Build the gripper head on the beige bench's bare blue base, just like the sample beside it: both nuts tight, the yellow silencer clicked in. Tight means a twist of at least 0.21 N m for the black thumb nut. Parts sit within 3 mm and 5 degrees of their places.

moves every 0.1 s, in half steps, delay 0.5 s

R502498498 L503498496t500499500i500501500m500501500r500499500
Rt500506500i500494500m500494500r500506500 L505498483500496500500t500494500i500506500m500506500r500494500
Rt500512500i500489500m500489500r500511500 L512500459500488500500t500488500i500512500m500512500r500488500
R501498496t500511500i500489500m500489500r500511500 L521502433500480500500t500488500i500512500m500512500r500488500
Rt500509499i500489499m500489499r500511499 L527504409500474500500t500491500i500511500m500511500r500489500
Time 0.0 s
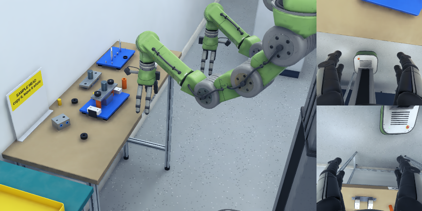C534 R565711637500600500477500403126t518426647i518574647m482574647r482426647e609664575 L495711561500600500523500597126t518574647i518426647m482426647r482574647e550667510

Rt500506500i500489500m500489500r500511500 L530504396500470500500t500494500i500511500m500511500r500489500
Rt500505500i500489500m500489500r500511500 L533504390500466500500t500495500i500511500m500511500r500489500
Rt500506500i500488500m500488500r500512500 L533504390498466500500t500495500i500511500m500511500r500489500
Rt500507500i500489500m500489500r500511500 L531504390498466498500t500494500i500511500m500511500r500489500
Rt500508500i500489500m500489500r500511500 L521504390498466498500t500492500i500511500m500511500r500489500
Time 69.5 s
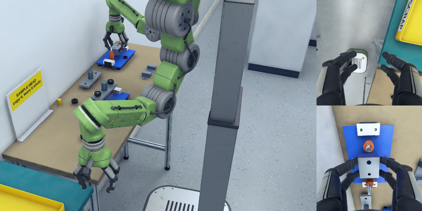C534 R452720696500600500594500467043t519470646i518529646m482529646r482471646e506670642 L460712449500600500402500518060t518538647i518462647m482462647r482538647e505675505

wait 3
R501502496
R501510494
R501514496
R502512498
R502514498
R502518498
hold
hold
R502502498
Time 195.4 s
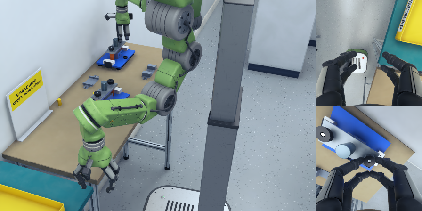C534 R460713708500600500480500598023t519481646i518520646m482507642r482494642e508640647 L459712449500600500402500518060t518538647i518462647m482462647r482538647e505673506

R486498508502380500500i500502500m500505501r500495501
R483498503502380500500i500499500m500508502r500491502
R484498497500382500500t500501500m500506504r500494504
R485498495500382500500t500504500i500495500m500502503
R485498493500384502500t500504500i500495500
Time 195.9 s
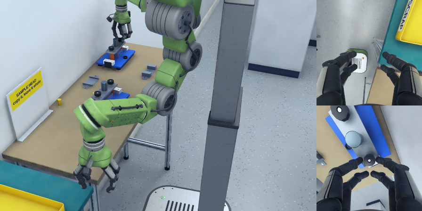C534 R459713711500600500424500565029t519478646i518523647m482511642r482491642e506642650 L460712449500600500402500518060t518538647i518462647m482462647r482538647e505672506

R491498492500418502500t500504500i500495500
R499498496500466500500t500501499i500498499r500502499
R506498501500530500500t500507497i500491496m500491497r500510496
R513498505500584500500t500512496i500483493m500484494r500517493
R519498506500612500500t500514495i500481493m500483493r500518493
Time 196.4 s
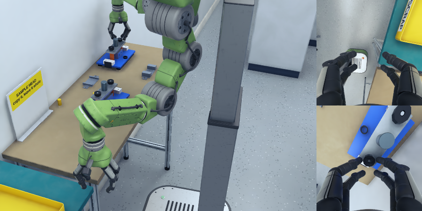C534 R455713712500600500406500465029t519478646i518523647m482519646r482482646e503646652 L460712449500600500402500518060t518538647i518462647m482462647r482538647e505672506

R520498502500618500500i500481493m500488495
R521498498500620500500r500508497
R519498495500620500500t500511496i500482494m500493497r500506498
R518498491500618500500i500483495m500494498r500505498
R516496489500618500500t500510497i500484495m500495498r500504498
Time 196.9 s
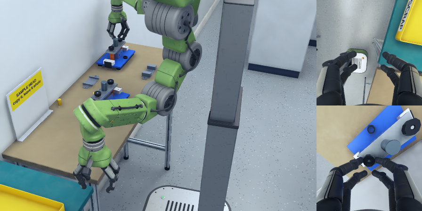C534 R454713711500600500410500456023t518481646i518519646m482510644r482491643e503646652 L460712449500600500402500518060t518538647i518462647m482462647r482538647e505673506

R513498484500620500500t500509497i500485495m500496498
R511498484498616500500t500508498i500488496m500497499r500503499
R508498487498582500500t500503499i500495499m500499500r500501500
R505498493500536500500t500500499i500501500m500501500r500499500
R503498496500508500500t500499500
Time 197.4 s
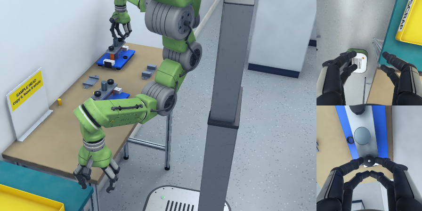C534 R459713711500600500418500557022t518482646i518519646m482507643r482495643e506642650 L460712449500600500402500518060t518538647i518462647m482462647r482538647e505672506

Rt500499500i500502500m500502500r500498500
Rt500498500i500502500m500502500r500498500
Rt500496500i500504500m500505501r500495501
Rt500496500m500511502r500488502
Rt500498500i500501500m500512502r500487503
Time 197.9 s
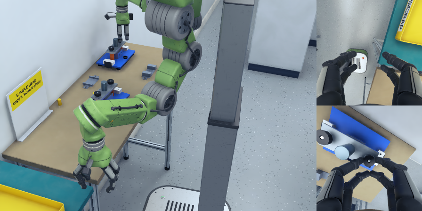C534 R460713708500600500483500599024t518481646i518520647m482508643r482494643e508640647 L460712449500600500402500518060t518538647i518462647m482462647r482538647e505672506

R502498500500490500500m500510502r500489503e500510502
R499500508500448500500r500493502
R497500514500406500500m500503501
R493498515500386500500r500498500
R490498512502382500500
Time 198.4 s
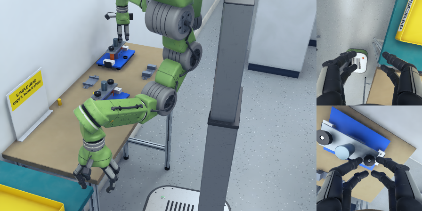C534 R461713708500600500483500599032t518477646i518525647m482513644r482489644e508640648 L460712449500600500402500518060t518538647i518462647m482462647r482538647e505672506

R486498510502380500500r500499500
R485498505500380500500m500501500
R484498501500382500500
R484498497500382502500t500503500i500496500m500497500r500503500
R485498493500382502500t500504500i500495500m500496500r500505500
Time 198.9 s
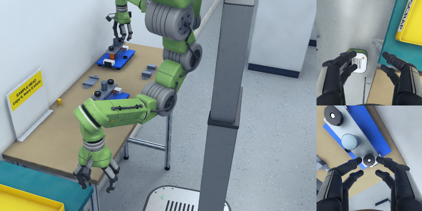C534 R460713710500600499434501575032t518476646i518524647m482523646r482477647e506643650 L460712449500600500402500518060t518538647i518462647m482462647r482538647e505673506

R487498492500392500500t500504500i500495500m500496500
R493500493502432500500t500504500i500499500m500496500r500505500
R498498498502484500500t500503499i500494498m500496499r500504499
R507500503500548500500t500508497i500487495m500489496r500511496
R515500505500594500500t500512495i500480492m500483493r500516493
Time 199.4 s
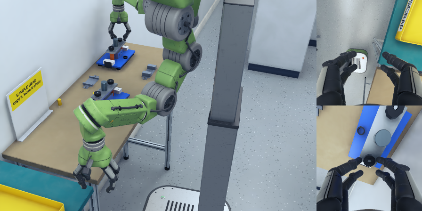C534 R455713712500600500402500479031t518477646i518524647m482523646r482477646e504647652 L460712449500600500402500518060t518538647i518462647m482462647r482538647e505673506

R519498506500616500500t500513495r500515494
R520498502500618500500t500514495i500479492m500490496r500510496
R521498498500620500500
R520496493500620500500
R518498491500618500500m500494498
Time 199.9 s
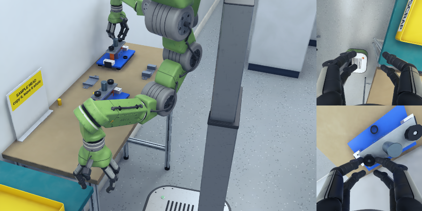C534 R454713711500600500417500445024t518480646i518520646m482516645r482485645e503648651 L460712449500600500402500518060t518538647i518462647m482462647r482538647e505673506

R517498487500618500500
R513498484500620500500t500513495i500481493m500495498r500505498
R511498486500608500500t500509497i500487496m500497499r500503499
R506498489500568500500t500502500i500496499m500499500r500501500
R503498496500516500500t500499500i500501500m500501500r500499500
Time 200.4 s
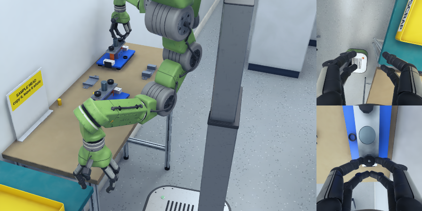C534 R458713711500600500411500545022t518481646i518519646m482506642r482494642e505644650 L460712449500600500402500518060t518538647i518462647m482462647r482538647e505673506

R501498506500452500500t500499500m500501500
R497498514500406500500t500498500i500501500m500502500r500498500
R493500515500384500500t500497500i500502500m500503500r500498500
R488500512500382500500t500496500i500503500m500504500r500497500
R486498508500382500500i500503499m500503500
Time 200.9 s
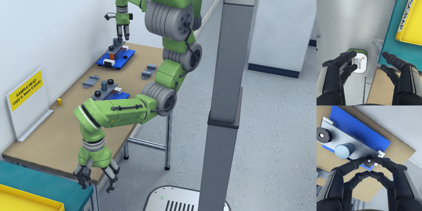C534 R460713708500600500481500598023t518481646i518520647m482507642r482494642e507641648 L460712449500600500402500518060t518538647i518462647m482462647r482538647e505673506

R485498505500382500500t500500499m500505501r500495501
R484498501500380500500t500501500i500500499m500508503r500490503
R484498497500380502500t500503500i500497500m500505504r500494504
R485498493500380502500t500504501
R487498492500392500500i500497501
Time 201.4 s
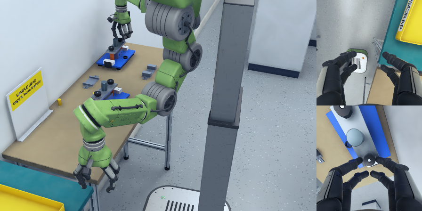C534 R459713711500600500420500560030t518477647i518523647m482510642r482491642e506643650 L460712449500600500402500518060t518538647i518462647m482462647r482538647e505673506

R491498494500432500500t500505500i500496500
R500498498500484500500t500501500i500500501
R507498503502548500500t500506498i500493498m500493498r500507498
R515498505502594500500t500510496i500487495m500487495r500513495
R520498504500616500500t500512495i500483493m500484493r500516493
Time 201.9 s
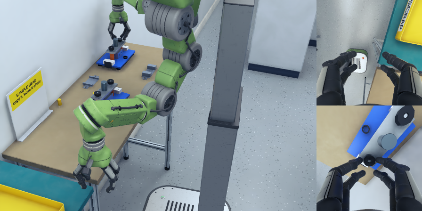C534 R455713711500600500409500459028t518478646i518522646m482517646r482483646e503647652 L460712449500600500402500518060t518538647i518462647m482462647r482538647e505673506

R520498502500618500500i500485494m500489495r500511495
R519498497500620500500i500486495m500495498r500505498
R520498493500620500500t500509497i500487496m500496499r500504499
R518498489500618500500i500488496m500497499r500503499
R515498486500618500500m500497499r500503499
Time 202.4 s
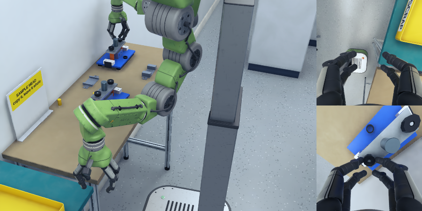C534 R455713712500600500407500462023t518481647i518520646m482512645r482489645e503647651 L460712449500600500402500518060t518538647i518462647m482462647r482538647e505673506

R513498486500620500500t500508498i500489497m500498500r500502500
R509498485500610500500t500506499i500492498m500499500r500501500
R506498489500568500500t500502500i500498500m500499500r500501500
R505498495500526500500t500500499i500501500m500500499r500500499
Rt500499499i500501499m500501499r500499499
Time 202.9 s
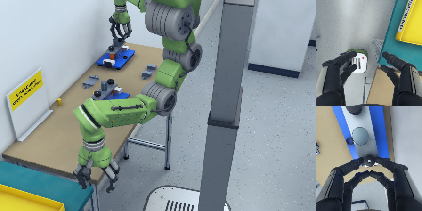C534 R459713711500600500422500562022t518482646i518520646m482507643r482494643e506642650 L460712449500600500402500518060t518538647i518462647m482462647r482538647e505673506

Rt500498499i500502499m500502499r500498499
Rt500498500i500502500m500503500r500497500
Rt500495500i500505500m500508501r500492501
Rt500496500i500503500m500512503r500488503
Rt500498500i500501500m500512503r500488503
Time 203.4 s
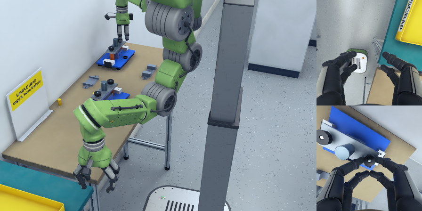C534 R461713708500600500483500599024t518481647i518521647m482507643r482493643e508641647 L460712449500600500402500518060t518538647i518462647m482462647r482538647e505673506

R500498502500482500500r500491502e498516502 Le500498500
R496500509500440500500m500505501r500495501
R493500513500404502500m500503501r500497501
R491498515500388502500
R490498512500384500500
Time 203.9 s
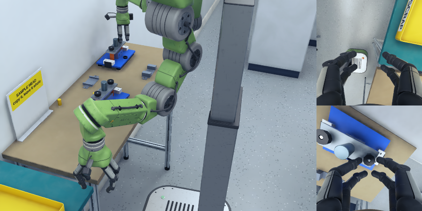C534 R461713708500600500483500599033t518476646i518525646m482514644r482486644e508641648 L460712449500600500402500518060t518538647i518462647m482462647r482538647e505673506

R486498508500384500500
R485498503500384500500
R486498501502384500500
R484498497502386502500t500504500i500497500m500496500r500504500
R485498493500386502500m500495500r500505500
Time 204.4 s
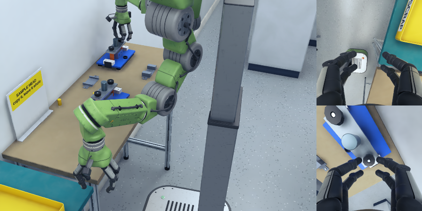C534 R459713711500600500432500574033t518476646i518524646m482523646r482477646e506645650 L460712449500600500402500518060t518538647i518462647m482462647r482538647e505673506

R489498494500402500500t500504500i500496500m500495500
R495500495500442500500t500504500i500496500m500496500r500504500
R500498498500496500500t501500500
R510498502500556500500t500504499i500495499m500494498r500506498
R515498505500598500500t500509496i500488496m500488495r500512495
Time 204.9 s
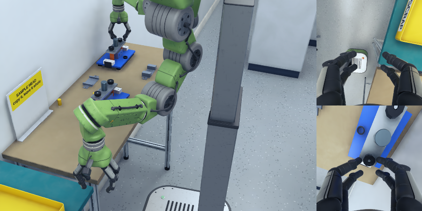C534 R455713712500600500402500479031t518477646i518524646m482523647r482477647e504648652 L460712449500600500402500518060t518538647i518462647m482462647r482538647e505673506

R520500504500616500500t500515494i500482493m500482492r500518492
R518498499500616500500r500514494
R519498495500616500500t500514495i500481493r500509497
R518498493500616500500m500493497
R516498489500616500500
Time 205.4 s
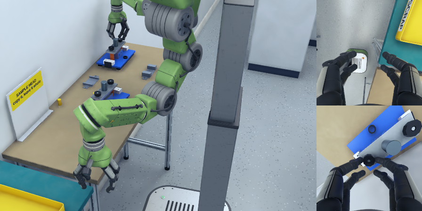C534 R454713711500600500412500452026t518479647i518521646m482517646r482483646e503649652 L460712449500600500402500518060t518538647i518462647m482462647r482538647e505673506

R515496486500616500500
R511498486500616500500
R508498487500598500500t500508498i500489497m500496499r500504499
R506498491500556500500t500502500i500498500m500499500r500501500
R503498496500520500500t500499500i500501500m500501500r500499500
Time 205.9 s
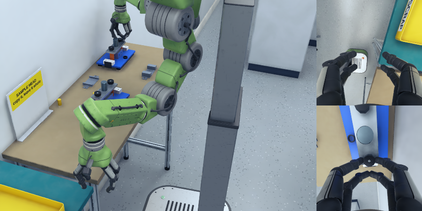C534 R458713711500600500414500550022t518481646i518520646m482506642r482494642e506645650 L460712449500600500402500518060t518538647i518462647m482462647r482538647e505673506

Rt500499499i500501499m500501499r500498499
Rt500498499i500501499m500502499
Ri500502500m500503500r500497500
Rt500497500i500503500r500497501
R502498502500482500500t500498500i500502500e497518504 Le500498500
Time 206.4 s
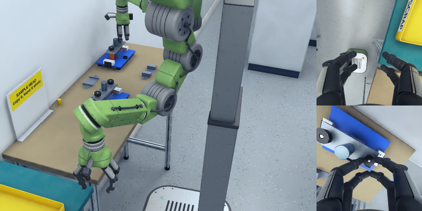C534 R460713708500600500482500598024t518480647i518520646m482507643r482494643e508641647 L460712449500600500402500518060t518538647i518462647m482462647r482538647e505673506

R499498508500438500500i500501500m500506501r500494501
R496500511500400500500t501501500m500510503r500490502
R491498515500386500500m500511504r500489503
R490498512500384500500m500508503r500491503
R486498508500384500500t500500501m500505502r500494502
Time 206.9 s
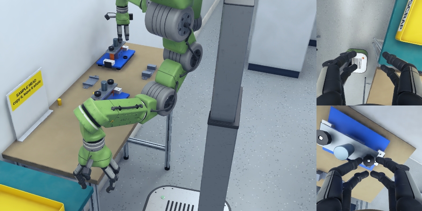C534 R461713708500600500483500599030t518477646i518523646m482510642r482491642e508641647 L460712449500600500402500518060t518538647i518462647m482462647r482538647e505673506

R485498503500384500500
R484498501500384500500m500502500
R484498497500384502500t500504500i500497501m500496500r500504500
R485498493500384502500t500510500i500491501m500490500r500510500
R487500492502400500500t500512499i500489500m500488500r500512500
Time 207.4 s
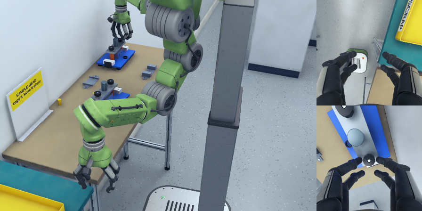C534 R459713711500600500418500557031t519477646i518524646m482521646r482480646e506646650 L460712449500600500402500518060t518538647i518462647m482462647r482538647e505672506

R495500495502442500500t500502499i500497499m500498499r500502499
Rt500510495i500486494m500489495r500510495
Rt500520490i500472486m500478487r500522487
R502498500500510500500t500527486i500463479m500469481r500530481
R506496503500530500500i500464480m500478486r500523486
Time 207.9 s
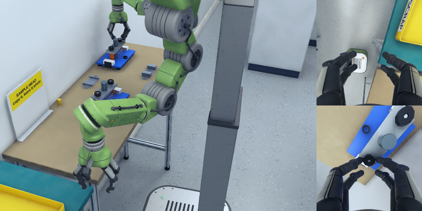C534 R454713712500600499409500458026t518480647i518522647m482520647r482480647e503649652 L460712449500600500402500518060t518538647i518462647m482462647r482538647e505672506

R507496503500546500500t499528486i500462479m500477486r500523487
R509496504500554500500m500478487
R510496502500556500500
R510496502500558500500
R510496502500558500500
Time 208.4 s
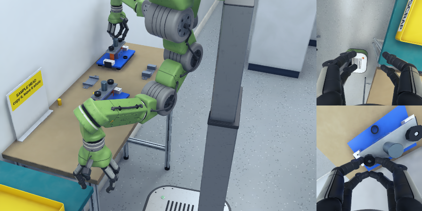C534 R453713711500600500421500438020t519482646i518519646m482505641r482495641e503650651 L460712449500600500402500518060t518538647i518462647m482462647r482538647e505672506

R510496502500556500500
R508496501500548500500
R506496501500528500500
hold
hold
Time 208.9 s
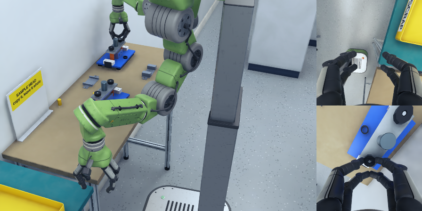C534 R455713712500600500402500479020t518483646i518519646m482505641r482495641e503648652 L460712449500600500402500518060t518538647i518462647m482462647r482538647e505672506

R504496501500522500500e502506498
R506496499500542500500
R508496500500552500500
R508496500500554500500
R509496498502554500500
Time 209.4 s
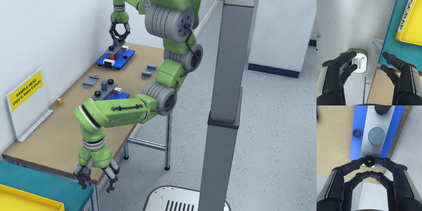C534 R457713712500600500401500510020t517483646i518519646m482505641r482495641e504647651 L460712449500600500402500518060t518538647i518462647m482462647r482538647e505672506

R509496498502552500500t502527487i499462480
R506496499500534500500i499462480
Ri498462480
Ri498462479m500477486
Rt503528486i498462479e502522498
